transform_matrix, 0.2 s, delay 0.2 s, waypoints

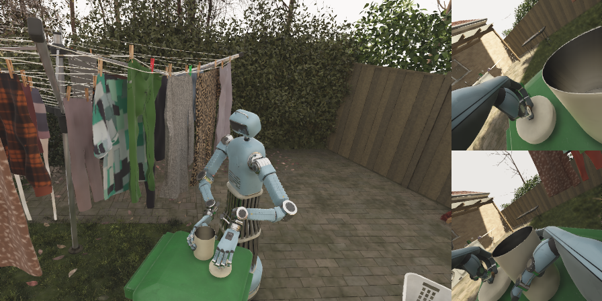R 492 378 961, -14 93 -34, 99 14 0, 108, tips 17 24 127, 25 153 127, 7 154 127, -11 153 121, -27 147 107. L 473 516 948, 0 1 -100, -80 -60 -1, 11, tips 16 -75 126, 25 -102 127, 7 -104 127, -11 -96 122, -28 -99 106. Camera 981 1308 1942, -47 -78 -40, -87 48 8
right matrix: -0.050 0.990 -0.135 0.492 0.338 0.144 0.930 0.378 0.940 0.001 -0.341 0.961; gripper: 0.108; thumb: 0.017 0.024 0.127; index: 0.025 0.153 0.127; middle: 0.007 0.154 0.127; ring: -0.011 0.153 0.121; little: -0.027 0.147 0.107
left matrix: 0.598 -0.801 0.000 0.473 -0.801 -0.598 0.009 0.516 -0.007 -0.006 -1.000 0.948; gripper: 0.011; thumb: 0.016 -0.075 0.126; index: 0.025 -0.102 0.127; middle: 0.007 -0.104 0.127; ring: -0.011 -0.096 0.122; little: -0.028 -0.099 0.106

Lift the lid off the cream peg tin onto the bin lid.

right matrix: -0.040 0.990 -0.134 0.493 0.339 0.140 0.930 0.377 0.940 -0.009 -0.341 0.962; thumb: 0.016 0.014 0.122; index: 0.025 0.164 0.123; middle: 0.007 0.163 0.123; ring: -0.011 0.164 0.118; little: -0.028 0.162 0.098
left matrix: 0.592 -0.806 0.003 0.473 -0.806 -0.592 0.007 0.516 -0.004 -0.006 -1.000 0.930; gripper: 0.000; thumb: 0.017 -0.076 0.125; index: 0.025 -0.101 0.127; middle: 0.007 -0.103 0.127
